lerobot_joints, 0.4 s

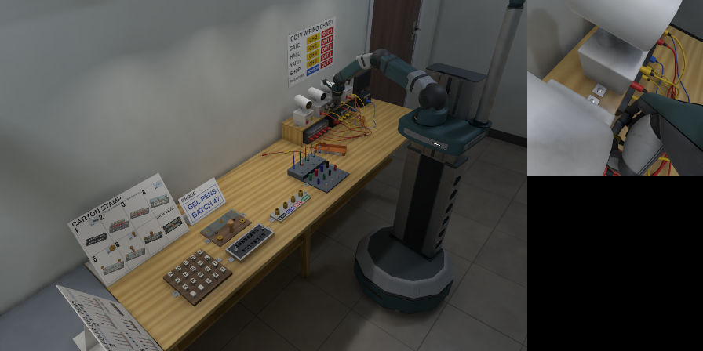R joints 100 71 58 39 83, -31 -684 131, 57 -20 -80, -82 -7 -57, 1, tips 17 34 107, 19 54 109, 7 45 63. Torso joints 778. Base. Camera 1562 763 1243, -48 -65 -59, -77 63 -6
{"j1.pos": 100.5, "j2.pos": 71.3, "j3.pos": 58.2, "j4.pos": 38.8, "j5.pos": 82.7, "grip.pos": 1, "thumb_x.pos": 17.1, "thumb_y.pos": 33.8, "thumb_z.pos": 106.7, "index_x.pos": 19.0, "index_y.pos": 54.0, "index_z.pos": 108.7, "middle_x.pos": 6.6, "middle_y.pos": 44.7, "middle_z.pos": 62.9, "t1.pos": 777.9, "forward.pos": 0.0, "left.pos": 0.0, "turn_left.pos": 0.0}

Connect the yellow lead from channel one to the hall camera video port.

{"j1.pos": 100.6, "j2.pos": 70.8, "j3.pos": 59.1, "j4.pos": 38.3, "j5.pos": 82.5, "grip.pos": 0, "thumb_x.pos": 20.1, "thumb_y.pos": 47.3, "thumb_z.pos": 99.2, "index_x.pos": 22.6, "index_y.pos": 36.5, "index_z.pos": 95.1, "middle_x.pos": 6.6, "middle_y.pos": 44.8, "middle_z.pos": 62.8, "t1.pos": 778.0, "forward.pos": 0.0, "left.pos": 0.0, "turn_left.pos": 0.0}
